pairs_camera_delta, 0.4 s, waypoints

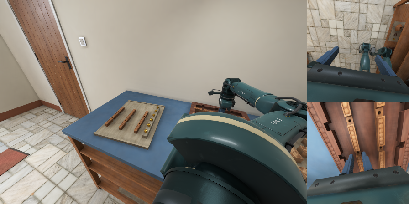R 417 84 670, 0 87 49, 40 -45 80, 25. L -379 369 5, -1 87 50, 54 -41 73, 110. Base. Head -57 30. Camera 471, 0 -87 -50

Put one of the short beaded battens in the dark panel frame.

R: position x=-140 y=-27 z=-16 rotation rx=+0.2 ry=+21.0 rz=+11.8 grip=+12 | L: position x=+0 y=+0 z=+0 | head pan=+0.2 tilt=-0.1
